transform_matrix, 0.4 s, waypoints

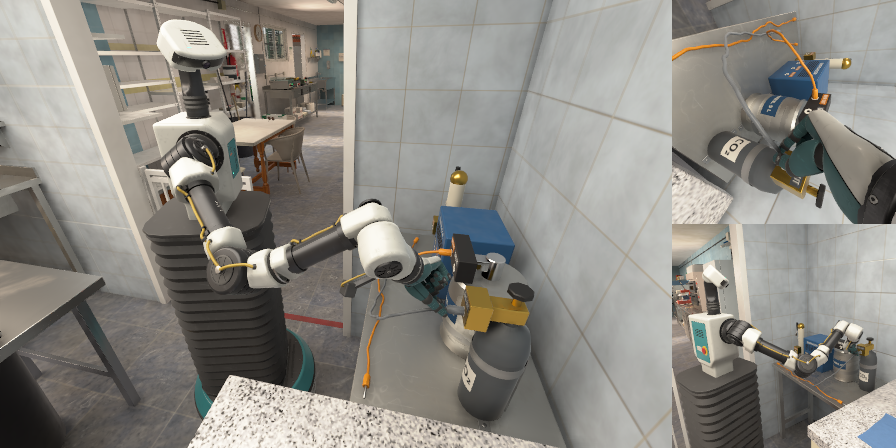R 577 -510 271, 62 -30 -72, 26 95 -17, 0, tips 17 38 125, 17 51 125, 6 44 64, -10 42 57, -22 42 52. Base. Camera 346 -941 711, 4 87 -49, 100 -6 -1
matrix: -0.738 0.260 0.622 0.577 0.079 0.950 -0.303 -0.510 -0.670 -0.175 -0.722 0.271; gripper: 0.000; thumb: 0.017 0.038 0.125; index: 0.017 0.051 0.125; middle: 0.006 0.044 0.064; ring: -0.010 0.042 0.057; little: -0.022 0.042 0.052
base: 0.000 0.000 0.000

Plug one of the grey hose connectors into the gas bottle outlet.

matrix: -0.739 0.262 0.621 0.567 0.081 0.949 -0.305 -0.509 -0.669 -0.175 -0.722 0.280; gripper: 0.018; thumb: 0.015 0.024 0.124; index: 0.015 0.070 0.125; middle: 0.006 0.045 0.072; ring: -0.010 0.041 0.065; little: -0.022 0.040 0.057
